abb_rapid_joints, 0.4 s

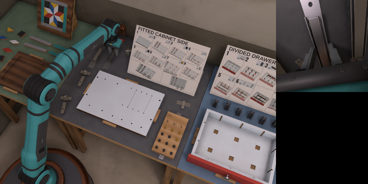R joints 20 23 80 0 76 -9, 838 -281 16, 0 0 -100, 20 98 0, 34. Camera -249 -678 1425, 51 11 -85, 21 -98 -1
MoveAbsJ [19.9,23.5,79.9,0.3,76.2,-8.7], vmax, fine, tool0;
g_MoveTo 34.3;

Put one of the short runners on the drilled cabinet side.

MoveAbsJ [20.7,19.3,82.0,0.3,78.4,-9.6], vmax, fine, tool0;
g_MoveTo 24.5;
